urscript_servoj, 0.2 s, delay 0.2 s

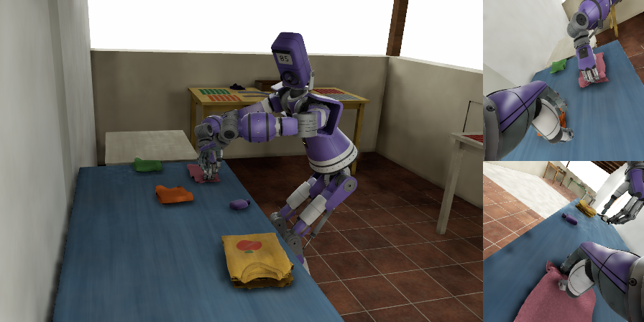R joints 95 17 -72 75 88 -63 -42, 536 65 818, 0 1 -100, 0 100 1, 5, tips 13 42 121, 21 61 125, 4 62 124, -13 59 122. L joints 132 60 -106 79 124 -58 -50, 578 292 944, 0 0 -100, -53 85 0, 36, tips 14 -21 124, 21 -72 125, 4 -72 126, -13 -73 121. Torso joints 373. Base. Camera 946 1940 1560, -27 -91 -32, -96 27 5
servoj([1.6589, 0.2971, -1.2563, 1.3041, 1.5360, -1.0957, -0.7352]) # right
rq_move(241) # right
set_thumb([0.013, 0.042, 0.121]) # right
set_index([0.021, 0.061, 0.125]) # right
set_middle([0.004, 0.062, 0.124]) # right
set_ring([-0.013, 0.059, 0.122]) # right
servoj([2.3005, 1.0498, -1.8562, 1.3804, 2.1695, -1.0103, -0.8681]) # left
rq_move(160) # left
set_thumb([0.014, -0.021, 0.124]) # left
set_index([0.021, -0.072, 0.125]) # left
set_middle([0.004, -0.072, 0.126]) # left
set_ring([-0.013, -0.073, 0.121]) # left
set_torso([0.373])
set_base([0.000, 0.000, 0.0000])

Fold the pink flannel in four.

servoj([1.6547, 0.3008, -1.2611, 1.2982, 1.5336, -1.1022, -0.7392]) # right
rq_move(255) # right
set_thumb([0.019, 0.068, 0.109]) # right
set_index([0.020, 0.043, 0.118]) # right
set_middle([0.004, 0.051, 0.121]) # right
set_ring([-0.013, 0.057, 0.122]) # right
servoj([2.2996, 1.0471, -1.8560, 1.3764, 2.1706, -1.0112, -0.8692]) # left
set_thumb([0.015, -0.021, 0.124]) # left
set_middle([0.004, -0.072, 0.125]) # left
set_ring([-0.013, -0.072, 0.121]) # left
set_base([0.000, 0.000, -0.0001])
